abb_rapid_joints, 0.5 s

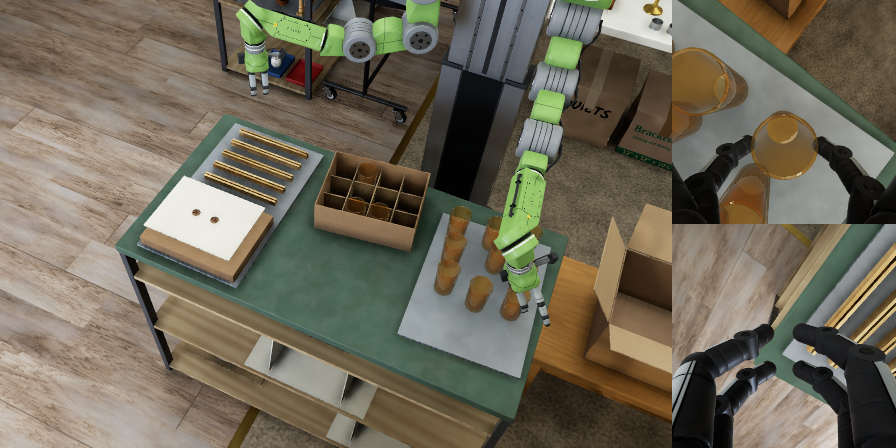R joints 66 -3 67 45 127 138 25, 268 -616 147, 0 0 -100, 81 59 0, 15, tips 19 -15 146, 18 15 147, -18 15 146, -18 -15 147. L joints 6 37 25 31 28 -128 -106, 603 325 111, -20 28 -94, 81 59 0, 126, tips 18 98 131, 18 -104 128, -18 -33 148, -18 35 148. Torso joints 774. Base. Camera 1588 208 1482, -56 -23 -79, -42 91 3
T_ROB_R: MoveAbsJ [66.1,-3.4,66.8,44.7,127.3,138.4,25.0], vmax, fine, tool0;
T_ROB_R: g_MoveTo 14.8;
T_ROB_R: Set_thumb [18.7,-15.4,146.4];
T_ROB_R: Set_index [18.4,15.4,146.8];
T_ROB_R: Set_middle [-18.4,15.2,146.2];
T_ROB_R: Set_ring [-18.4,-15.2,146.7];
T_ROB_L: MoveAbsJ [5.8,37.1,25.0,30.6,28.1,-128.1,-106.1], vmax, fine, tool0;
T_ROB_L: g_MoveTo 126.1;
T_ROB_L: Set_thumb [18.4,98.2,130.9];
T_ROB_L: Set_index [18.4,-103.6,128.0];
T_ROB_L: Set_middle [-18.4,-33.3,148.1];
T_ROB_L: Set_ring [-18.4,35.1,148.3];
Set_torso [774.4];
Set_base [0.0,0.0,0.0];

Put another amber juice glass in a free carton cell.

T_ROB_R: MoveAbsJ [66.1,-3.4,66.8,44.6,127.4,138.4,25.0], vmax, fine, tool0;
T_ROB_R: g_MoveTo 14.5;
T_ROB_R: Set_thumb [18.7,-15.5,146.4];
T_ROB_R: Set_index [18.4,15.8,146.8];
T_ROB_R: Set_middle [-18.4,16.0,146.2];
T_ROB_R: Set_ring [-18.4,-15.3,146.7];
T_ROB_L: MoveAbsJ [4.4,29.4,45.2,32.3,39.3,-147.7,-106.5], vmax, fine, tool0;
T_ROB_L: Set_thumb [18.4,98.5,130.4];
T_ROB_L: Set_middle [-18.4,-17.1,144.8];
T_ROB_L: Set_ring [-18.4,20.2,146.3];
Set_base [-0.1,0.0,0.0];
